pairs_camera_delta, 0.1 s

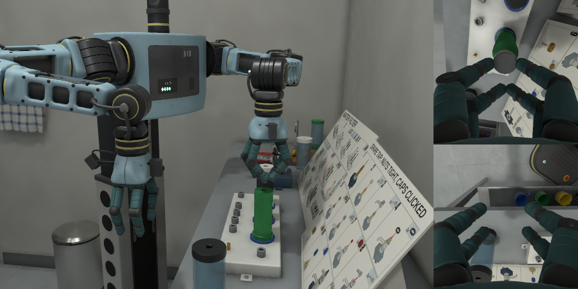R -152 143 716, 0 97 25, 15 -24 96, 46, tips 19 -31 131, 19 31 131, -19 31 131, -19 -31 131. L 111 66 842, 0 97 24, 99 -3 10, 24, tips 19 19 131, 19 -21 131, -19 -6 127, -19 8 127. Base. Camera 464, 0 -97 -24

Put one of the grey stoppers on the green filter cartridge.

R: position x=+0 y=+0 z=+0 rotation rx=-0.1 ry=+0.0 rz=+0.0 grip=+1 thumb thumb_x=+0 thumb_y=+0 thumb_z=+0 index index_x=+0 index_y=+0 index_z=+0 middle middle_x=+0 middle_y=+1 middle_z=+0 ring ring_x=+0 ring_y=+0 ring_z=+0 | L: position x=+0 y=+2 z=+1 rotation rx=+0.1 ry=+0.0 rz=+0.0 grip=-15 thumb thumb_x=+0 thumb_y=-11 thumb_z=-3 index index_x=+0 index_y=+18 index_z=-6 middle middle_x=+0 middle_y=+2 middle_z=-1 ring ring_x=+0 ring_y=-3 ring_z=-1
